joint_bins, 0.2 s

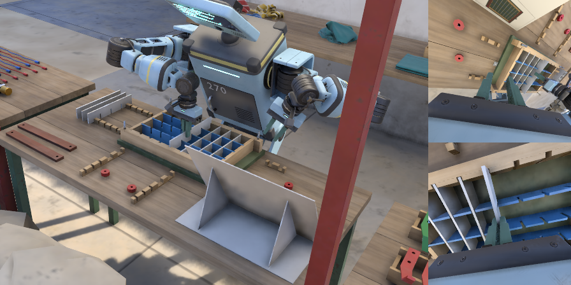R joints 127 17 -99 120 -86 80 103, 355 -18 67, 0 0 -100, -1 -100 0, 4. L joints 113 86 -62 120 122 -93 -129, 369 347 208, 0 -43 -90, 19 -88 43, 30. Torso joints 389. Base. Camera 1591 933 960, -72 -48 -51, -58 81 5

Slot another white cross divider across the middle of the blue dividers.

126 128 126 128 125 127 128 0 128 128 128 128 128 128 128 70 128 128 128 128
